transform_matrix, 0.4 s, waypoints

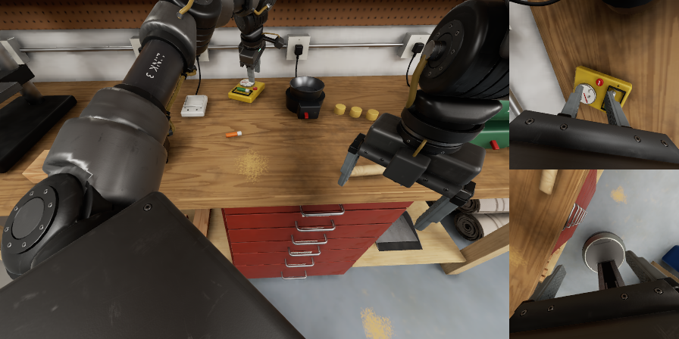R 385 40 147, 0 0 -100, 0 -100 0, 110. L 689 588 89, 30 21 -93, -89 -29 -35, 41. Camera 110 54 420, 50 46 -73, 68 -74 0
right matrix: 1.000 0.001 -0.002 0.385 0.001 -1.000 0.000 0.040 -0.002 0.000 -1.000 0.147; gripper: 0.110
left matrix: 0.341 -0.890 0.302 0.689 -0.935 -0.286 0.211 0.588 -0.101 -0.354 -0.930 0.089; gripper: 0.041

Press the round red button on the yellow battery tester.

right matrix: 1.000 0.001 -0.001 0.384 0.001 -1.000 0.000 0.040 -0.001 0.000 -1.000 0.148
left matrix: 0.340 -0.892 0.299 0.631 -0.935 -0.286 0.211 0.559 -0.103 -0.351 -0.931 0.126; gripper: 0.109
